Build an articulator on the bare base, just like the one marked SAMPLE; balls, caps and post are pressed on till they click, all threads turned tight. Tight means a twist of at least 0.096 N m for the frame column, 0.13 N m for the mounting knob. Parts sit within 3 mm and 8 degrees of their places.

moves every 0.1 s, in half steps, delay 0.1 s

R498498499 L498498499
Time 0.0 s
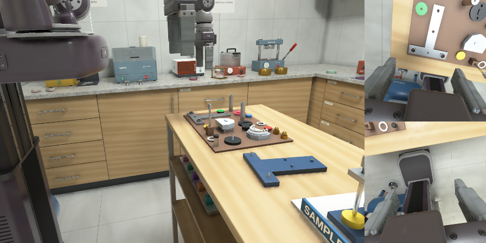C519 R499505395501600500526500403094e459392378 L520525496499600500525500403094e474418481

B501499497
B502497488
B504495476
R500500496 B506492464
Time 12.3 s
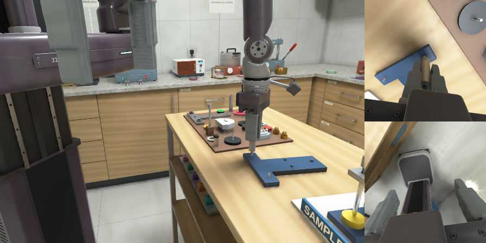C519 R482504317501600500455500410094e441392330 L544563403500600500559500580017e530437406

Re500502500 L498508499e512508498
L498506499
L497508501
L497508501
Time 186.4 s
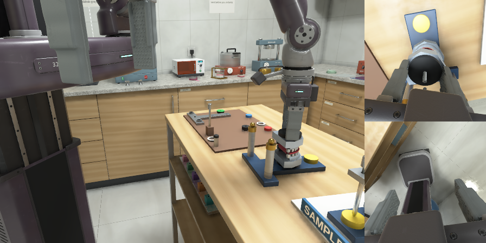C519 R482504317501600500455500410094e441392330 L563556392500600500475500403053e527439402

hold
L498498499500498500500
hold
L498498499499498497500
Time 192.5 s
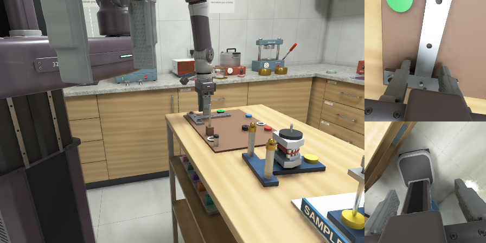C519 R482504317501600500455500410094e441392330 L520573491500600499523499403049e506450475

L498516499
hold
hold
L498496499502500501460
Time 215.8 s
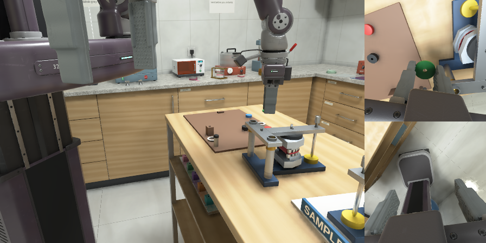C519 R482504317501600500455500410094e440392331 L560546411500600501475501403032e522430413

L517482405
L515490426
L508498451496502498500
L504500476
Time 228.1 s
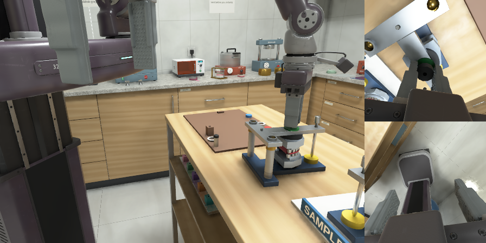C519 R482505317501600500455500410094e440392331 L564549391500600500558500582026e524435403

hold
L497500501500520500500
L497502501500546500500
L498502499500572500500
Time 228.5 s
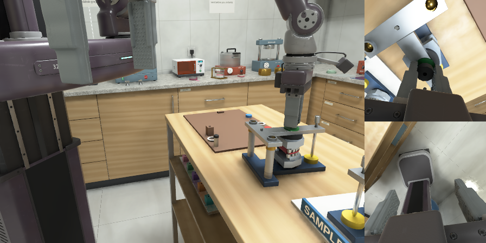C519 R482504317501600500455500410094e440392331 L564549391500600500566500575026e524435403

L497504501500594500500
L497504501500602500500
L497504501500602500500
L497504501500602500500
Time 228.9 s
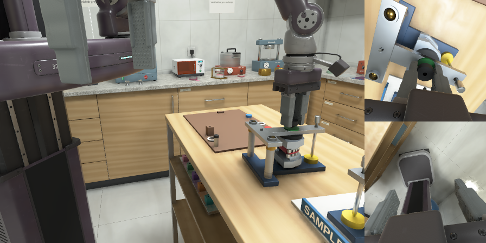C519 R481504317501600500455500410094e441392331 L564549391500600500599500515026e524435403

L497504501500604500500
L497504501501604498500
L497504501501604498500
L499504502502604501500
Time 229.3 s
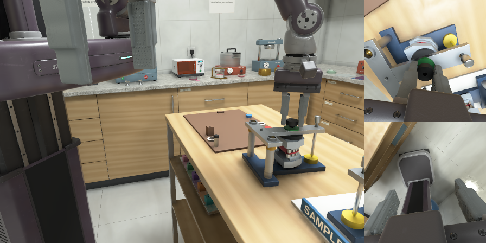C519 R482505317501600500455500410094e441392330 L563549391500600500586500450026e524435403

L499504502502602501500
L497504501501604498500
L497504501501604498500
L499504502500604500500
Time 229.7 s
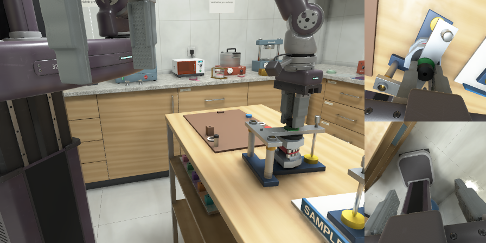C519 R481504317501600500455500410094e441392330 L563549391500600500516500401026e524435403

L499504502500602500500
L499504502501602498500
L499504502501604498500
L497504501501604498500
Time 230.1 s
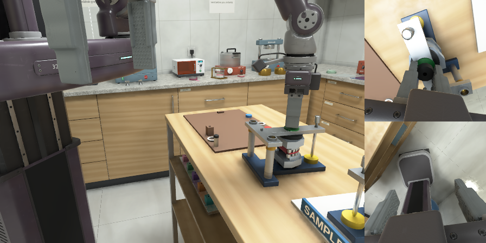C519 R481504317501600500455500410094e441392330 L564549391500600500442500419026e524435403

L499504502501604498500
L499504502503604499500
L499504502503602499500
L499504502501604498500
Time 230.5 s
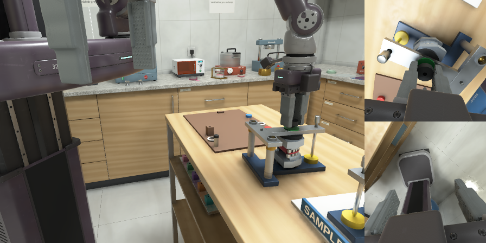C519 R481504317501600500455500410094e441392330 L564549391500600500401500483026e524435403

L499504502501604498500
L499504502501602498500
L498504499501602498500
L498502499501604498500
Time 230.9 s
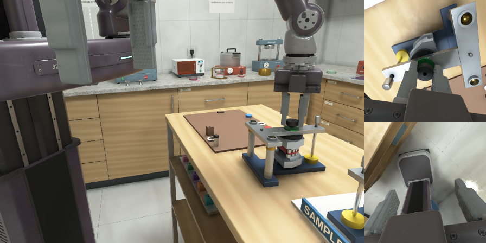C519 R481504317501600500455500410094e441392330 L564549391500600500418500558026e524435403

L499500502501600498500
L499500502500582500500
L498498499500558500500
L497498501501530498500
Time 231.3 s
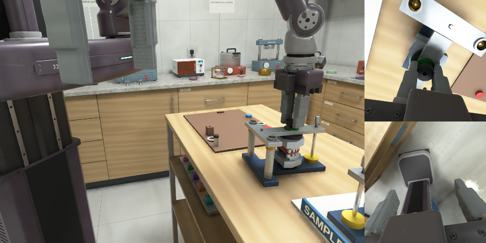C519 R482505317501600500455500410094e440392331 L564549391499600500471500596026e524435403

L497498501499510497500
L497498501498502499500
hold
hold
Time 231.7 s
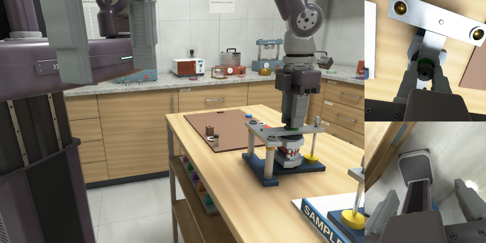C519 R482504317501600500455500410094e440392331 L564549391500600500480500598026e524435403

L498498499500478500510
L498498499500452500500
L498498499500426500500
L497498501500406500500
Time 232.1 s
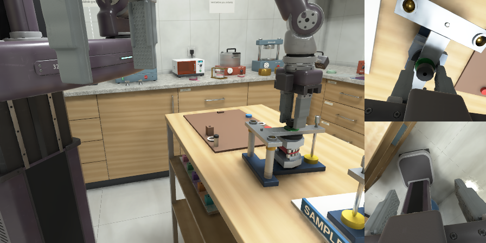C519 R482504317501600500455500410094e440392331 L564549391500600500456500590036e524435403

L497498501500398500500
L497498501500396500500
L498498499500394500500
L498498499500396500500
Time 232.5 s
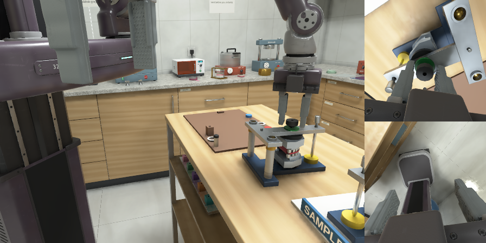C519 R482504317501600500455500410094e440392331 L564549391500600500406500534036e524435403

L497498501498396499500
L497498501498396499500
L497498501499396502500
L498500499499394502500
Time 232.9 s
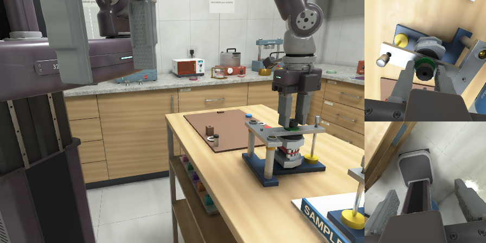C519 R482504317501600500455500410094e440392331 L564549391500600500410500457036e524435403

L500500500500394500500
L500498500500394500500
L497498501498396499500
L497498501498396499500
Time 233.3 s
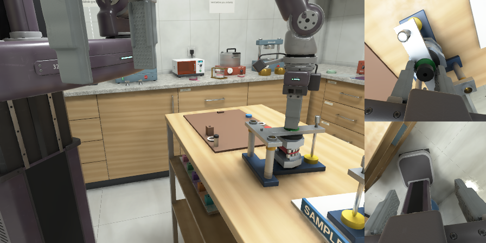C519 R482504317501600500455500410094e440392331 L564549391500600500469500405036e524435403

L497498501500396500500
L498498499500396500500
L498498499498396499500
L498498499498396499500
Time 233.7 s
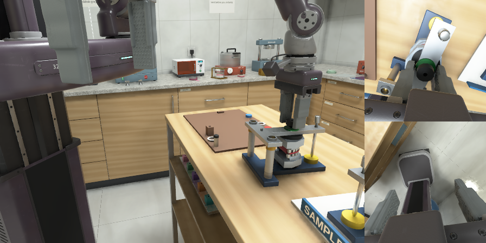C519 R482504317501600500455500410094e440392331 L564549391500600500546500411036e524435403

L497498501499396502500
L497498501499394502500
L497498501498394499500
L498498499499396497500
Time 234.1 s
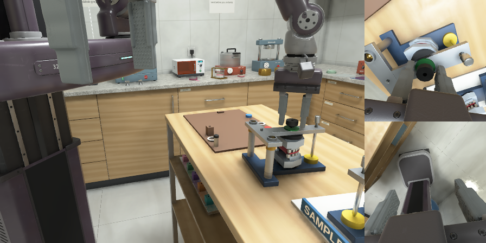C519 R482504317501600500455500410094e440392331 L564549391499600500596501471036e524435403

L498498499500396500500
L497498501500400500500
L497498501500418500500
L498498499500444500464
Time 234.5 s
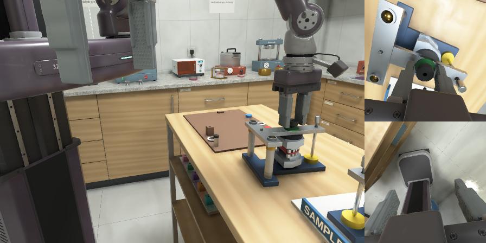C519 R482504317501600500455500410094e440392331 L564549391500600500589500545036e524435403

L498498499500490500500
L497498501500536500500
L497500501500572500500
L498500499500596500500
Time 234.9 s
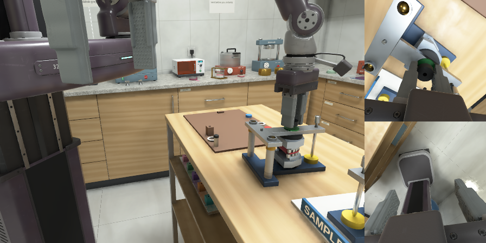C519 R482504317501600500455500410094e440392331 L564549391500600500591500541026e524435403

L498502499501604498500
L498504499501606498500
L500504500500604500500
L500504500500604500500
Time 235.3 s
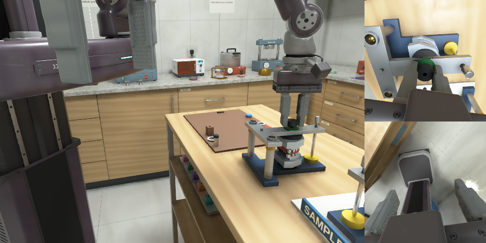C519 R481504317501600500455500410094e441392331 L563549391500600500594500465026e525435403

L499504502500604500500
L497504501501606498500
L498504499501604498500
L498504499500604500500
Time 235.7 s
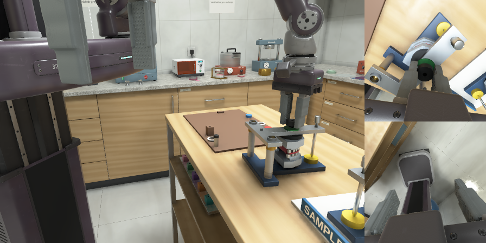C519 R482505317501600500455500410094e441392330 L564549391500600500540500409026e524435403

L499504502500604500500
L497504501500604500500
L498504499501606498500
L498504499501604498500
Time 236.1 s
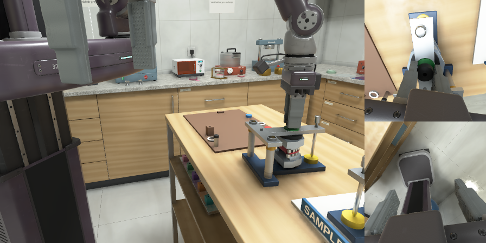C519 R482504317501600500455500410094e441392330 L564549391500600500463500407026e525435403

L497504501500604500500
L499504502500606500500
L497504501501604498500
L497504501501604498500
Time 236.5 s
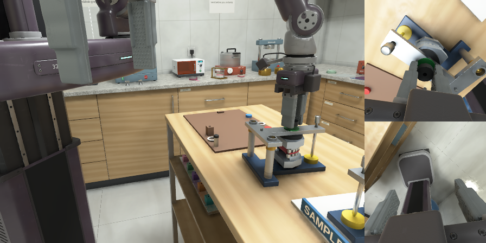C519 R482504317501600500455500410094e441392330 L564549391499600500408499462026e525435403

L499504502501604498500
L499504502500604500500
L500504500501604498500
L498504499501606498500
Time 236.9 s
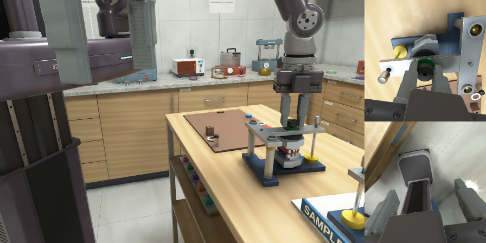C519 R481504317501600500455500410094e441392330 L564549391499600500408499539026e525435403

L497502501501606498500
L499500502501600498500
L499500502500582500500
L498498499500560500500
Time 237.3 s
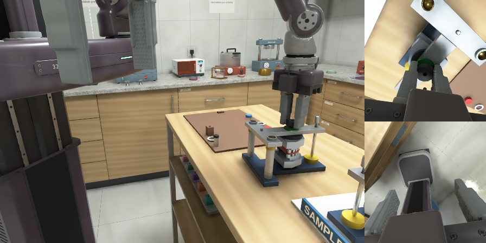C519 R482505317501600500455500410094e441392331 L564549391500600500460499592026e525435403

L497498501499532497500
hold
hold
L498498499500500500500
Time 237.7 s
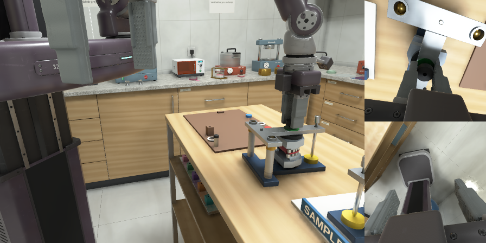C519 R482504317501600500455500410094e440392331 L564549391500600500480500598026e524435403

L498498499500496500510
L497498501500478500500
L497498501500454500500
L498498499500426500500
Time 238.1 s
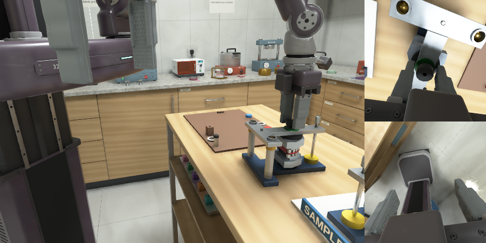C519 R482504317501600500455500410094e440392331 L564549391500600500468500595036e524435403

L498498499500408500500
L497498501498400499500
L497498501498396499500
L497498501499394502500
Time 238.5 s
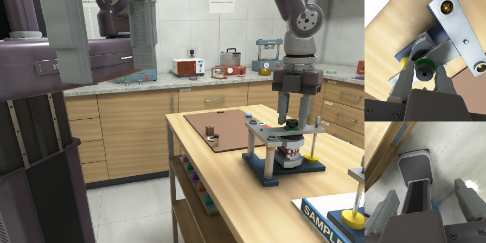C519 R482504317501600500455500410094e440392331 L564549391500600500420500560036e524435403

L498498499499396502500
L500498500500396500500
L498498499500396500500
L497498501500396500500
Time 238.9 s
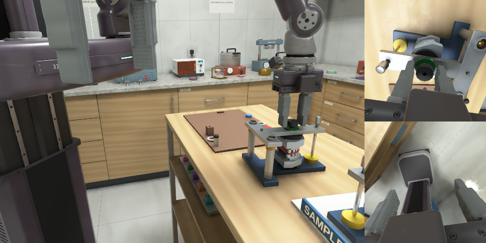C519 R482504317501600500455500410094e440392331 L564549391500600500403500475036e524435403

L497498501500396500500
L497498501498396499500
L498498499498396499500
L498498499499394502500
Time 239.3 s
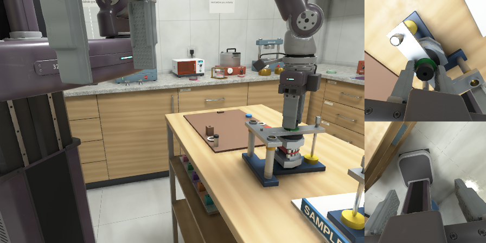C519 R482504317501600500455500410094e440392331 L564549391500600500450500413036e524435403

L497500501499394502500
L497498501498396499500
L498498499498398499500
L498498499500396500500
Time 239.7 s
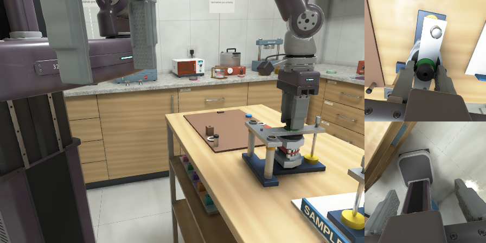C519 R482504317501600500455500410094e440392331 L564549391500600500528500404036e524435403

L497498501500396500500
L497498501500396500500
L497498501498394499500
L498498499498396499500
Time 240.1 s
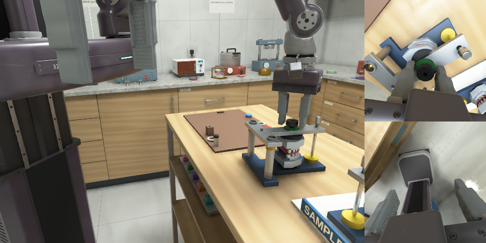C519 R482504317501600500455500410094e440392331 L564549391500600500588500453036e524435403

L498498499500396500500
L497498501500396500500
L497498501498400499500
L498498499498418499500
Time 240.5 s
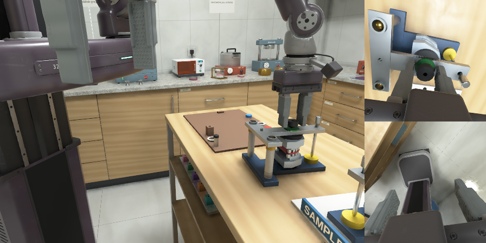C519 R482504317501600500455500410094e440392331 L564549391500600500595500530036e524435403

L498498499500446500464
L497498501500490500500
L497498501500536500500
L497500501500572500500
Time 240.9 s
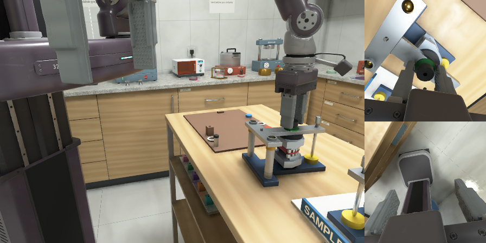C519 R482504317501600500455500410094e440392331 L564549391500600500583500556036e524435403

L500502500500594500500
L498502499500602500500
L498504499501606498500
L497504501501606498500
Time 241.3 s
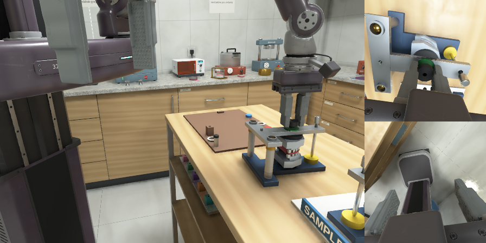C519 R481504317501600500455500410094e440392331 L564549391500600500599500485025e525435403

L497504501500606500500
L500504500500604500500
L497504501501606498500
L497504501501606498500
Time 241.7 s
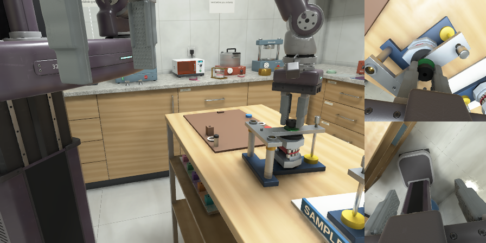C519 R482505317501600500455500410094e441392330 L564549391500600500558500419025e525435403

L497504501500604500500
L497504501500604500500
L497504501501606498500
L497504501501606498500
